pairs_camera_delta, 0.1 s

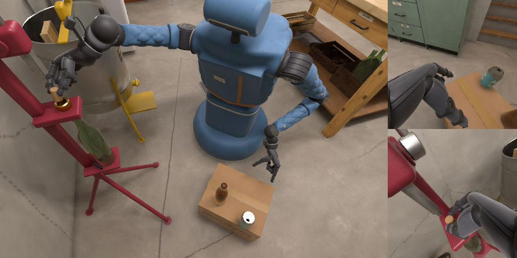R -388 -111 568, -25 97 -8, -87 -19 45, 6, tips 17 32 123, 25 63 124, 6 45 63, -14 43 56. L 370 229 1058, -50 77 39, -76 -61 22, 70, tips 17 13 122, 29 -104 124, 6 -44 75, -13 -40 66. Camera 1353, -1 -59 -81

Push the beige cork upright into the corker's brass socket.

R: position x=+0 y=+3 z=+2 rotation rx=-0.2 ry=-0.2 rz=+0.0 grip=-6 thumb thumb_x=+6 thumb_y=+24 thumb_z=-9 index index_x=-2 index_y=-23 index_z=-10 middle middle_x=+0 middle_y=+0 middle_z=+0 ring ring_x=+0 ring_y=+0 ring_z=+0 | L: position x=+0 y=+0 z=+0 grip=+1 thumb thumb_x=+0 thumb_y=+0 thumb_z=+1 index index_x=+0 index_y=-2 index_z=+0 middle middle_x=+0 middle_y=+0 middle_z=-1 ring ring_x=+0 ring_y=+0 ring_z=+0
